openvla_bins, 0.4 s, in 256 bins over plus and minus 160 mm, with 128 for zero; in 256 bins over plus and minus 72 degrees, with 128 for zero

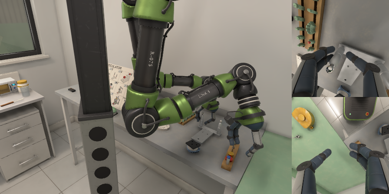R 324 167 645, 0 91 41, -32 -39 86, 45, tips 0 -31 145, 12 30 147, -12 30 147. L 334 138 1123, -22 82 52, 81 45 -37, 27, tips 0 22 145, 12 -21 147, -12 -22 147. Base. Camera 639, 0 -91 -41

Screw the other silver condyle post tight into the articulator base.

128 128 128 128 128 128 90 128 128 128 128 128 128 128 128 128 128 128 128 128 128 128 37 128 125 128 128 132 128 128 132 129 128 128 128
